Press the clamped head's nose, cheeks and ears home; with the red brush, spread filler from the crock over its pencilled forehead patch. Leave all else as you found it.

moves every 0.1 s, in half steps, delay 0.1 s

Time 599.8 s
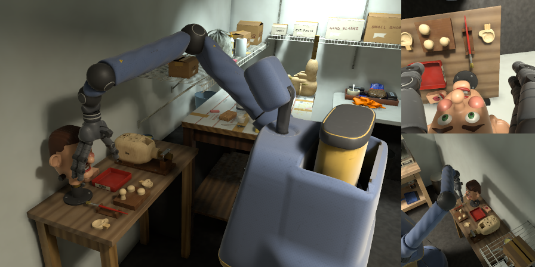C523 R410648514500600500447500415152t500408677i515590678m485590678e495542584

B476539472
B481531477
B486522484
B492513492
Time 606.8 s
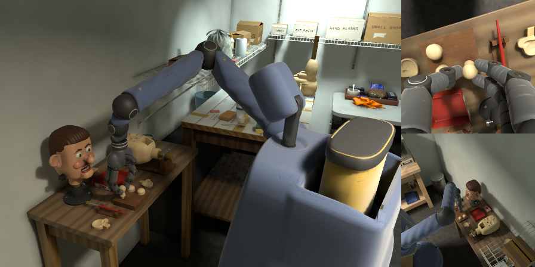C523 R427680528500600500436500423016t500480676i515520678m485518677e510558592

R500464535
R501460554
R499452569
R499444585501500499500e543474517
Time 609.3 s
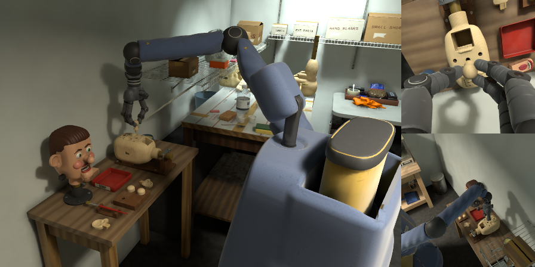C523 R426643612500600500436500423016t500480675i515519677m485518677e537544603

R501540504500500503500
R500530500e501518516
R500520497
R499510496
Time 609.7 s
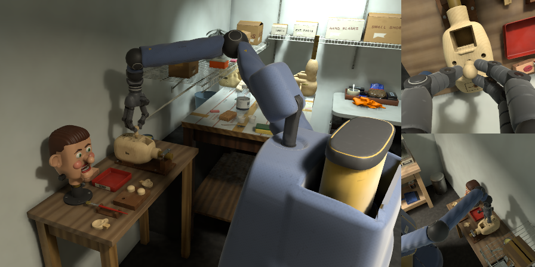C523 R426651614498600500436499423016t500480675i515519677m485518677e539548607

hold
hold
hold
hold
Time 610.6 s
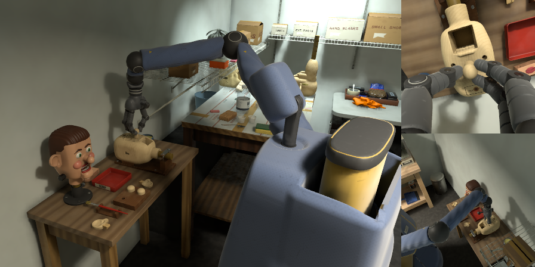C523 R426655613498600500436499423016t500480675i515519677m485518677e538549608

R500508497
R500508497
R500510497
R500512497
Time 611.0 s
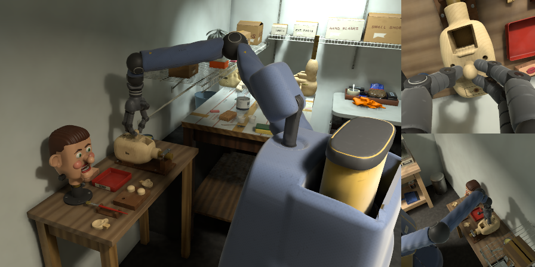C523 R426656613498600500436499423015t500481675i515519677m485518677e538550609

hold
R502512496t500531485m500475489
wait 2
R502502496t500516493i500486495m500487495
R502494496t500500499i500499500m500499500
R502492496t500499500i500501500m500501500
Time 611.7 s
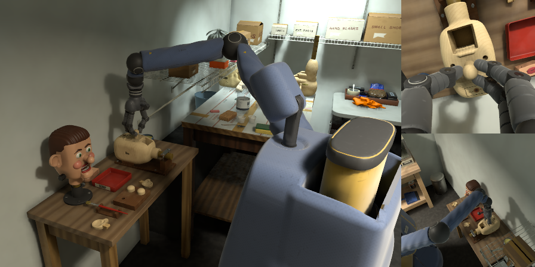C523 R426656613498600500436499423016t500481675i515519677m485518677e538551609

Rt500498500i500503500m500503500
Rt500498500i500504500m500503500
Rt500495500i500505500m500506500
Rt500494501i500505500m500506500
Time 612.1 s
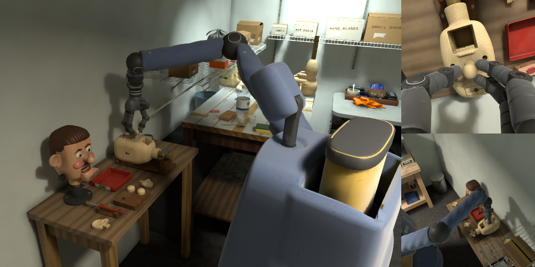C523 R426655613498600500436499423022t500477676i515522678m485522678e538550608

Rm500506500
R500494497t500495501i500504500m500505500
R500484497t500492500i500507500m500507500
R502474493501498501500t500493500
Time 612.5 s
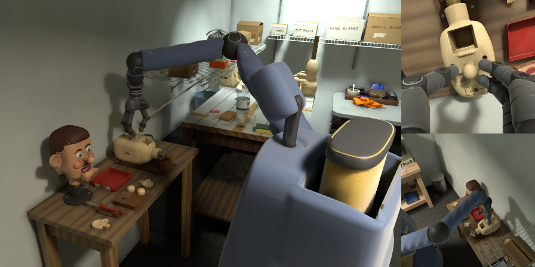C523 R426655613498600500436499423034t500471676i515527678m485528678e538550608

R507464472500492500500e506480486
R513460447500484500500e508472482
R517472419500474500500i500501500e511476485
R521494399500470500500e507484490
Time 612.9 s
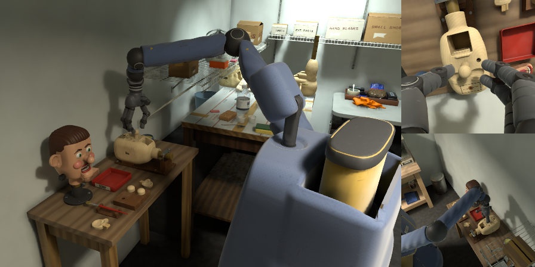C523 R428648608498600500441499419046t500465676i515533678m485534678e541545606

R526518386500466497500e502494496
R526534381499464499500e496502498
R526548381499466499500e489508500
R526556384499466499500e479514501
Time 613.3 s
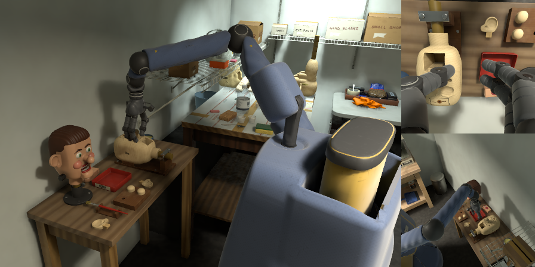C523 R433652584498600500463500407047t500465676i515534678m485534678e542542604

R523558389499468499500e472516499
R523562395499470499500e466520496
R521560405499472499500e465522497
R519556414499474499500e463522496
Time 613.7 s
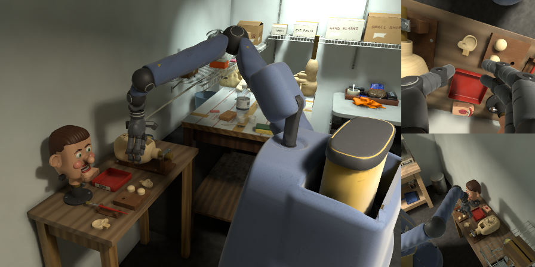C523 R439665560499600501487501401047t500465676i515534678m485534678e537544602

R517548427499478499500e466520496
R514544438499482499500e469520496
R512536451499486501500e475518496
R509528462499488501500
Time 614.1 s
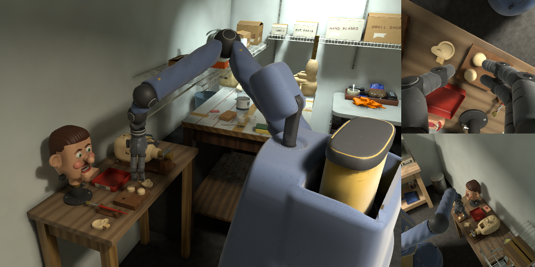C523 R443676544500600500504500400047t500465676i515534678m485534678e529547599

R507514478
hold
R500498497500500500500
hold
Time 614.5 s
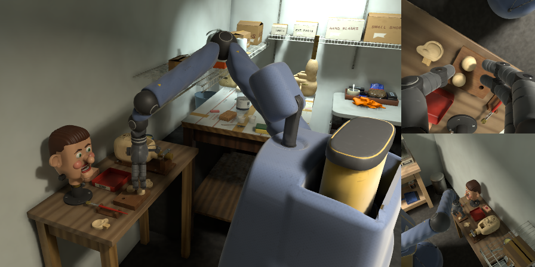C523 R444680539500600500510500400047t500465676i515534678m485534678e526549599

R499502499
R499518499
R499536496
R499538496
R500530497501500499500
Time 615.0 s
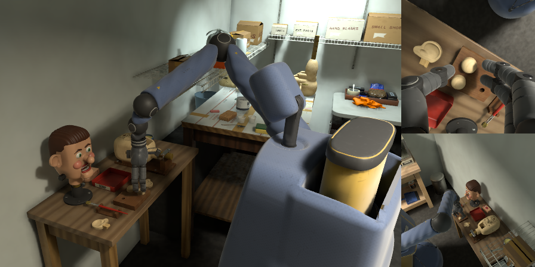C523 R443685539500600500510500400047t500465676i515534678m485534678e524552599

R501514499
R500502497500500500500
hold
hold
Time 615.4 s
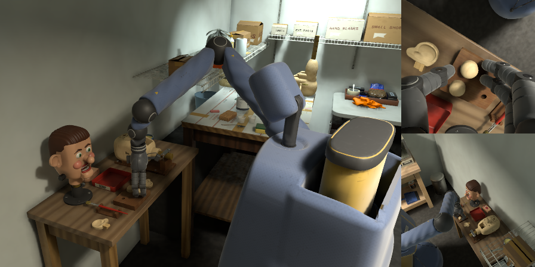C523 R443689539500600500510500400047t500465676i515534678m485534678e522554600

Rt500504500i500496500m500496500
Rt500505500
Ri500496500m500496500
Rt500505500i500496500m500496500
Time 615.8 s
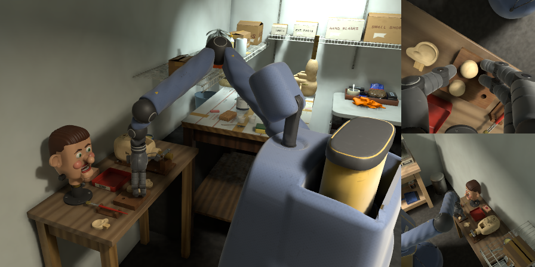C523 R443689539500600500510500400040t500468676i515531678m485531678e522554600

Rt500504500i500496500m500496500
Rt500504500i500496500m500496500
Rt500504500i500496500m500496500
Rt500504500i500496500m500496500
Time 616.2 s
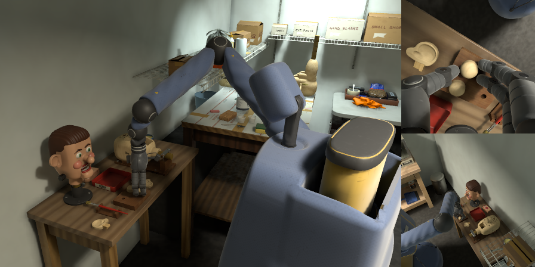C523 R443689539500600500510500400031t500473676i515526678m485527678e522554600

Rt500504500i500496500m500496500
Rt500504500i500496500m500496500
Rt500504500i500496500m500496500
Rt500499500i500501500m500496500
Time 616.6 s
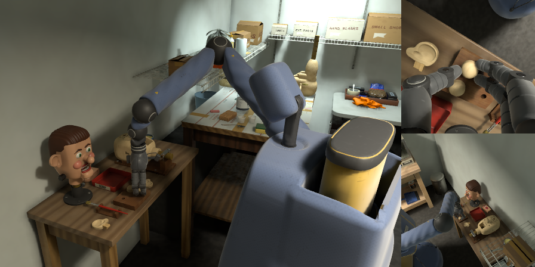C523 R443689539500600500510500400023t500477677i515523678m485522678e522554600

Rt500499500i500501500m500496500
Rt500503499i500498499m500499499
Rt500506498i500496499m500499499
Rt500505499i500497500m500501500
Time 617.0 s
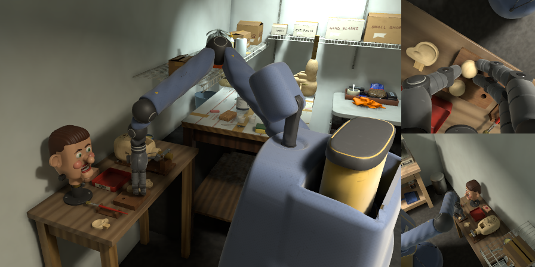C523 R443689539500600500510500400022t500477677i515523678m485521678e522554600

Rm500499500
hold
Ri500497499m500498499
hold
hold
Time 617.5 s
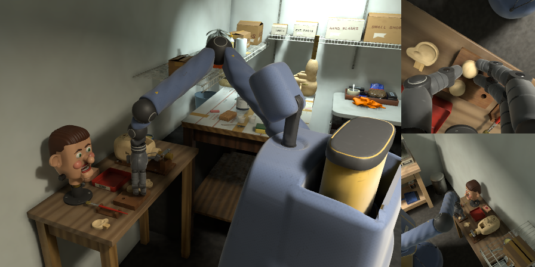C523 R443689539500600500510500400021t500478677i515522678m485521678e522554600

R500488497
R500478497e509488498
R500468497t500504499e512482495
R501464501500498500500i500497499e514484498
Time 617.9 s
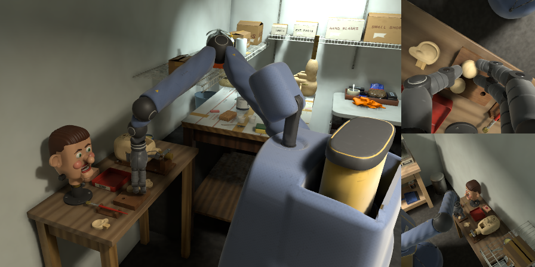C523 R443686539500600500510500400021t500478677i515522678m485521678e523553599

R502470520500488500500m500498500e521486505
R501478543500476500500i500496499e526488511
R503474562500466500500e538484514
R505462577500458500500t500505499i500495499m500496499e549478515
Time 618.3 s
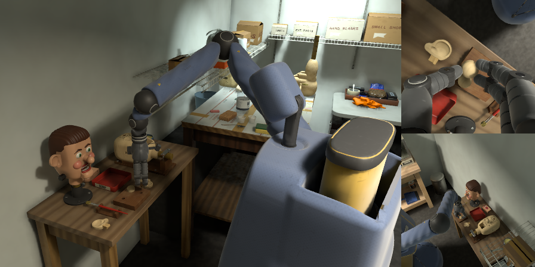C523 R443680546500600500522500402021t500478677i515522678m485521678e527549600

R509450590500450500500e559472514
R509442601500446500500t500505498e562468511
R508436606503444500500e559466505
R507434608503442500500e552466498
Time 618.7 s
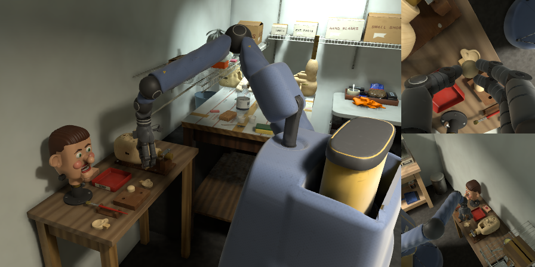C523 R445670567500600499557499418020t500478677i515522678m485521678e541542603

R504436608501442499500e543466490
R498436608501442499500e532468484
R491440609503440500500e516470479
R484446604503442500500e502478479
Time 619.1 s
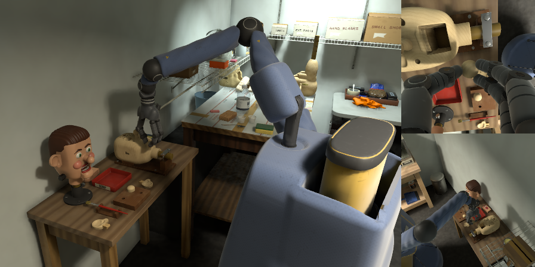C523 R445656592500600499587499451020t500478676i515522678m485521678e551535602

R475454597503446500500e486506499
R467466585503450500500e472534520
R458482569503456500500e458546525
R453494552503464500500e450548519
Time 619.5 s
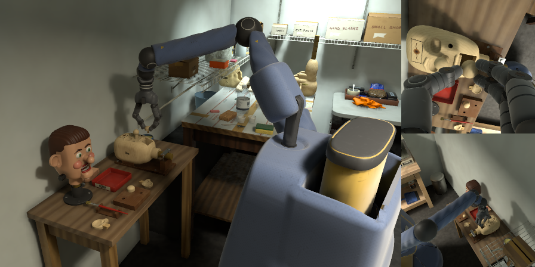C523 R439647613500600499599500488020t500478676i515522678m485521678e550535601

R455500534503474500500e449544512
R464504520501482499500
R479502506
R493500498501498501500
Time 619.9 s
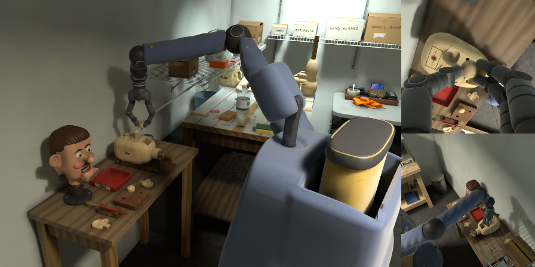C523 R430648620501600499600499507020t500478676i515522678m485521678e541542603

hold
hold
R500518497503500500500
R500536497
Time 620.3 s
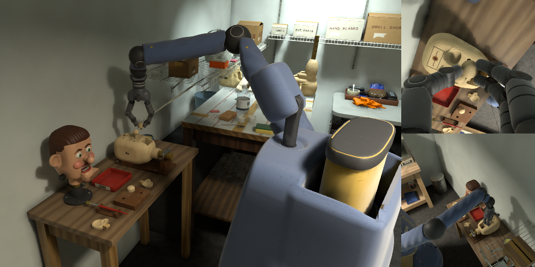C523 R430648620500600500600500507020t500478676i515522678m485521678e540543603

R499538499501500501500
R500530497
R502520496
R500510497
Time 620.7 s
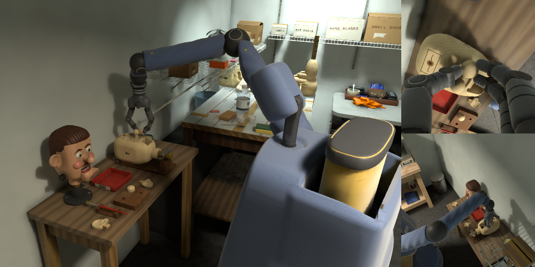C523 R430657620500600501600500507020t500479676i515522678m485521678e540546606

R500508497
R500508497t500503499i500495498m500497499
R500506497i500496498m500498499
hold
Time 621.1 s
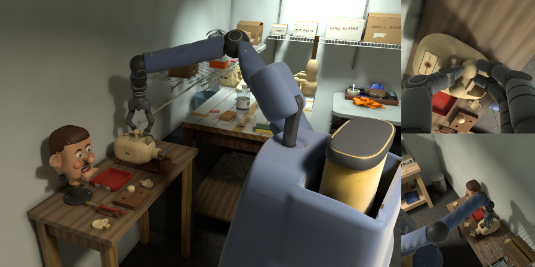C523 R430659620500600501600500507020t500478676i515522678m485521678e540548607

Ri500496499
hold
Rt500502500i500497500m500499500
R501496499t500501500i500499500
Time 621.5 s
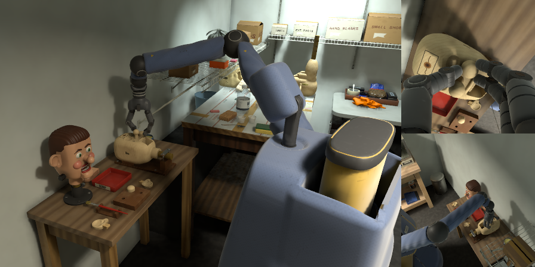C523 R430659620500600501600500507021t500478677i515522678m485521678e540548607

Rt500499500i500501500m500501500
Rt500498500i500502500m500502500
Rt500497500i500503500m500504500
hold
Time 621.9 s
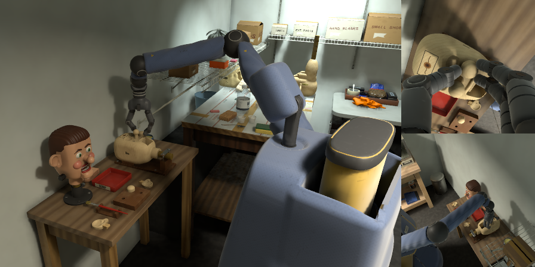C523 R430659620500600501600500507024t500476677i515523678m485522678e540548607

Rt500497500m500502500
Rm500501500
hold
R501492499
R501486499t500505499i500495499m500496500
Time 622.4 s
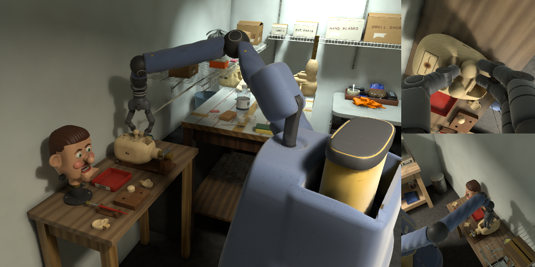C523 R430659620500600501600500507030t500473677i515525678m485525678e540548607

R502486496t500506499i500494499m500495500
R502490496i500495500
Rt500504499i500497499m500498499
Rt500513496i500491497m500491497
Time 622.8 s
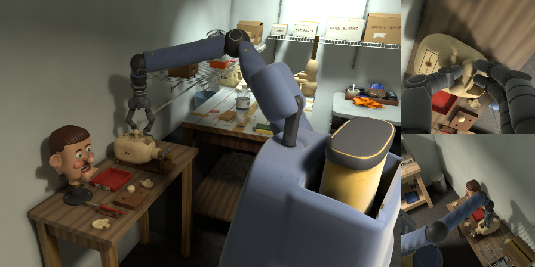C523 R430657620499600501600500507020t500478676i515520678m485521678e540547607

R500496497t500503499i500498499m500498499
Rt500510496i500491497m500491497
Rt500498501i500502501m500501501
Rt500510497i500493498m500492498
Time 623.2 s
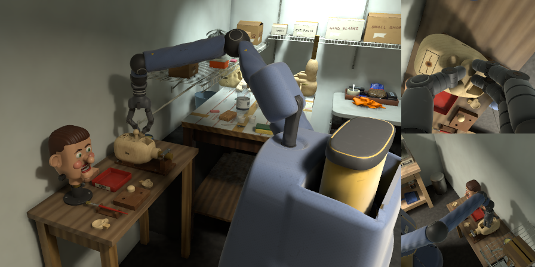C523 R430657621500600501600500507006t500487673i515515676m485515676e540547607

Rt500518492i500485494m500485494
Rt500520490i500484493m500483493
R499500499t500517490i500483492m500483492
R499502499t500517491i500483493m500483493
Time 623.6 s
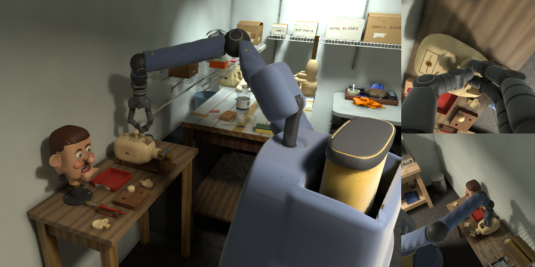C523 R430657620500600501600500507000t500498669i515508673m485508674e540547607

R500504497
R502506496t500490508i500505505m500505505
R503512497t500490507i500504504m500504504
R501516499t500492507i500502504m500503504
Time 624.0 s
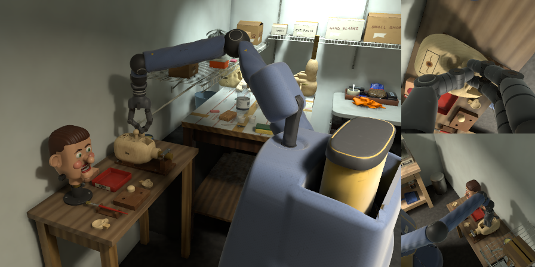C523 R430657620499600501600501507000t500497672i515507675m485507675e540547607

R501522499t500496504i500501503m500501503
Ri500500503
Rt500502500i500498500m500498500
R501526499t500514493i500488495m500489495
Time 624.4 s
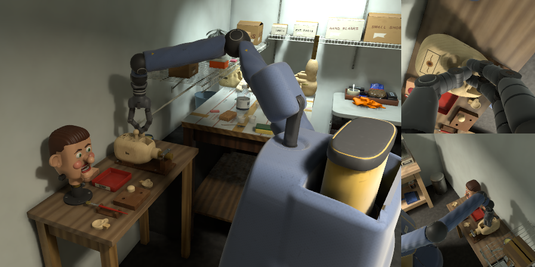C523 R430657620499600501600501507000t500495674i515506677m485506676e540547607

Rt500525484i500479488m500480489
R501522499t500526483i500478488m500478488
R504504499t500513491i500490494m500490494
R506480495t500487502i500513501m500513501
R505454485500502500500t500469504i500522502m500527503
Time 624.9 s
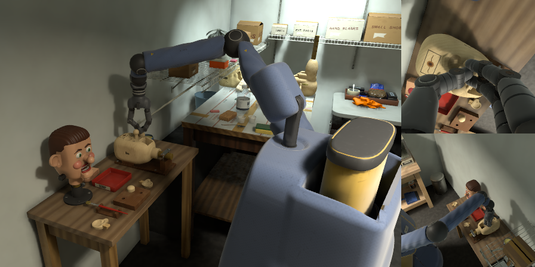C523 R429657620499600501600501507000t500497672i515504675m485504675e540548607

R503428468500506500500t500468505i500523503m500528503
R504420445501510499500i500522502
R502428425501512499500i500513501e499464466
R500456400500518500500e498476477
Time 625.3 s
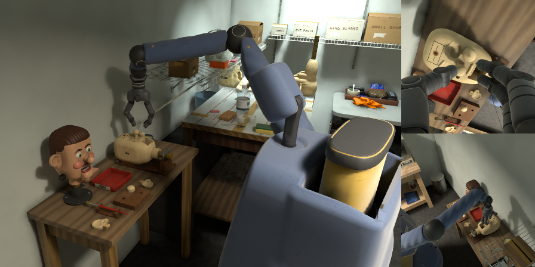C523 R430645614499600501600501503038t500467676i515527678m485530678e542541603

R500492383499522499500e493496493
R501528380499522499500e484514504
R501552383499520499500e477526510
R502566390497520500500e470536514
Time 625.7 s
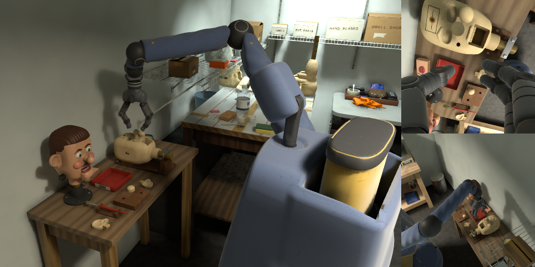C523 R431642591500600502599501487046t500465677i515534678m485534678e541538599

R501572395497520500500
R503580397497518500500
R501580401499516501500
R502576414499514501500
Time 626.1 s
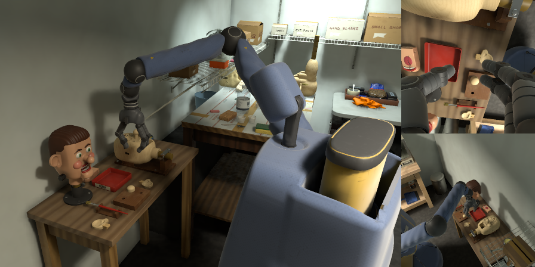C523 R431658568500600501596500473046t500465677i515534678m485534678e534545601

R502568425497514500500e456540500
R501560436499512499500
R501550445500510500500
R502540452499508501500
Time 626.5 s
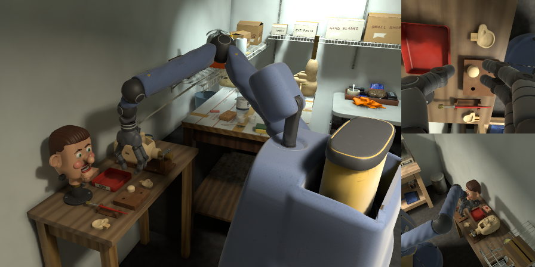C523 R431673551500600501593500463046t500465677i515534678m485534678e524553601

R501530463499506501500
R501516480
hold
hold
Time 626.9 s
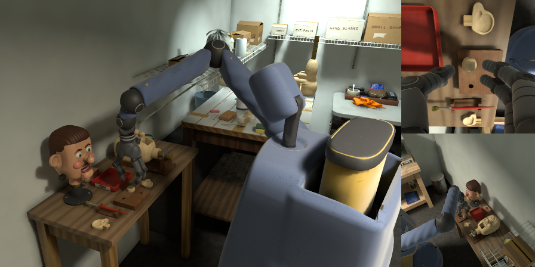C523 R431681544500600501591501458046t500465677i515534678m485534678e519558600

hold
R502518496
R502538496499502499500
R500540497
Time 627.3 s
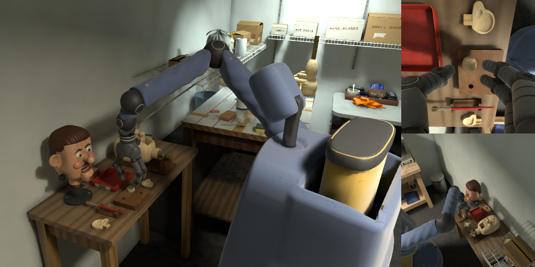C523 R432682543500600500591501459046t500465677i515534678m485534678e518559601

R499526499
R502512496
R502502496
hold
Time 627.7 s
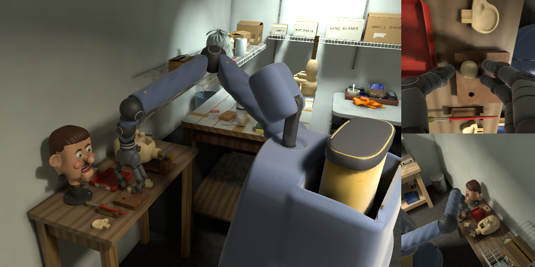C523 R432689543500600500591499458046t500465677i515534678m485534678e516563602

Rt500504500i500496500m500496500
Rt500505500i500495500m500495500
Rt500505500
Rt500505500i500495500m500495500
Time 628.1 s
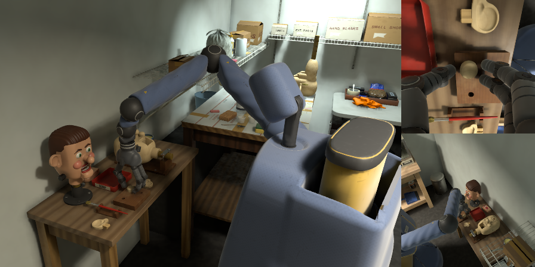C523 R432689543500600500591500458041t500467677i515531678m485531678e516564602

Rt500505500i500495500m500495500
Rt500505500
Rt500505500i500495500m500495500
Rt500505500i500495500m500495500
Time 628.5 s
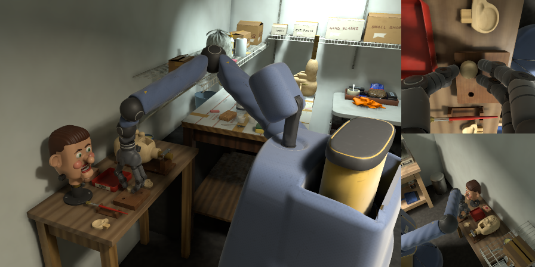C523 R432689543500600500591500458030t500473676i515526678m485526678e516564602

Rt500505500
Rt500500501i500495500m500495500
Rt500501500i500499500m500499500
Rt500504498i500498499m500498499
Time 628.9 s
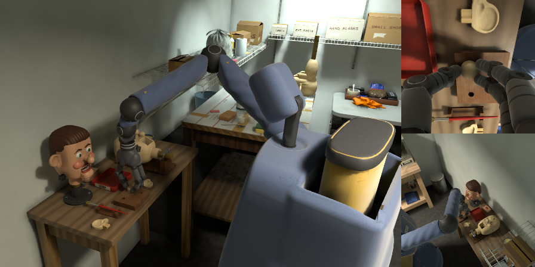C523 R432689543500600500591500458022t500477677i515522678m485522678e516563602

Rt500507498i500498499m500498499
Rt500506498i500497499
Ri500496499m500496499
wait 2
R500488497
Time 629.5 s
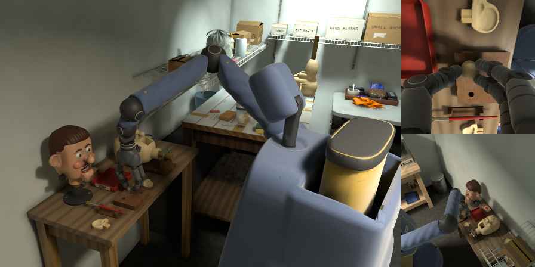C523 R432689543500600500591500458021t500478677i515522678m485521678e516564602

R500478497e504486496
R501468499
R500464500
R498470515500504500500
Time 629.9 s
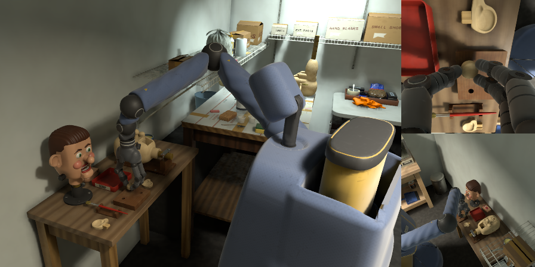C523 R432685543500600500591500458021t500478677i515522678m485521678e517560601

R496474537500506500500
R495468554500508500500
R493456561500512500500
R492444570501514499500
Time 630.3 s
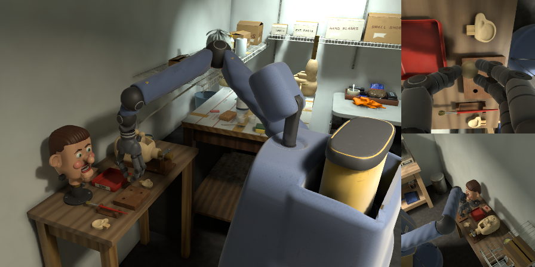C523 R431679551500600499589500454021t500478677i515522678m485521678e522558603

R490436580503514500500e534474504
R489430586501516501500e535472503
R492428589500516500500
R489430589501516499500
